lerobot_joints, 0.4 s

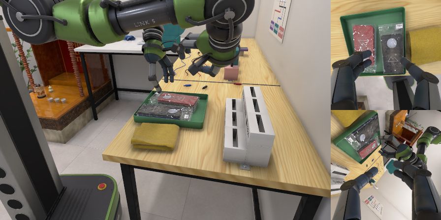R joints 12 34 66 36 -97 -143, 620 -167 1053, -37 82 -44, -67 9 74, 34, tips 0 -26 146, 12 25 147, -12 25 147. L joints -22 13 90 35 -93 89, 535 -18 933, 22 0 -97, -40 -91 -9, 63, tips 0 41 145, 12 -39 147, -12 -39 147. Torso joints 730. Base. Camera 568 -723 1203, -4 88 -47, 100 2 -4
{"right_j1.pos": 12.1, "right_j2.pos": 33.9, "right_j3.pos": 66.2, "right_j4.pos": 36.2, "right_j5.pos": -96.6, "right_j6.pos": -143.0, "right_grip.pos": 27, "right_thumb_x.pos": 0.0, "right_thumb_y.pos": -26.2, "right_thumb_z.pos": 145.6, "right_index_x.pos": 11.5, "right_index_y.pos": 24.5, "right_index_z.pos": 146.7, "right_middle_x.pos": -11.5, "right_middle_y.pos": 24.5, "right_middle_z.pos": 146.7, "left_j1.pos": -22.0, "left_j2.pos": 13.1, "left_j3.pos": 90.4, "left_j4.pos": 35.2, "left_j5.pos": -92.8, "left_j6.pos": 88.6, "left_grip.pos": 50, "left_thumb_x.pos": 0.0, "left_thumb_y.pos": 41.0, "left_thumb_z.pos": 145.2, "left_index_x.pos": 11.5, "left_index_y.pos": -39.3, "left_index_z.pos": 146.8, "left_middle_x.pos": -11.5, "left_middle_y.pos": -39.2, "left_middle_z.pos": 146.7, "t1.pos": 729.6, "forward.pos": 0.0, "left.pos": 0.0, "turn_left.pos": 0.0}

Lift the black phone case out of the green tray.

{"right_j1.pos": 12.1, "right_j2.pos": 33.8, "right_j3.pos": 66.2, "right_j4.pos": 36.3, "right_j5.pos": -96.6, "right_j6.pos": -143.0, "right_grip.pos": 27, "right_thumb_x.pos": 0.0, "right_thumb_y.pos": -26.4, "right_thumb_z.pos": 145.7, "right_index_x.pos": 11.5, "right_index_y.pos": 24.9, "right_index_z.pos": 146.8, "right_middle_x.pos": -11.5, "right_middle_y.pos": 24.9, "right_middle_z.pos": 146.8, "left_j1.pos": -22.1, "left_j2.pos": 14.4, "left_j3.pos": 86.7, "left_j4.pos": 36.3, "left_j5.pos": -91.7, "left_j6.pos": 92.4, "left_grip.pos": 69, "left_thumb_x.pos": 0.0, "left_thumb_y.pos": 53.1, "left_thumb_z.pos": 145.2, "left_index_x.pos": 11.5, "left_index_y.pos": -51.6, "left_index_z.pos": 146.8, "left_middle_x.pos": -11.5, "left_middle_y.pos": -52.5, "left_middle_z.pos": 146.7, "t1.pos": 729.6, "forward.pos": 0.2, "left.pos": 0.0, "turn_left.pos": 0.0}
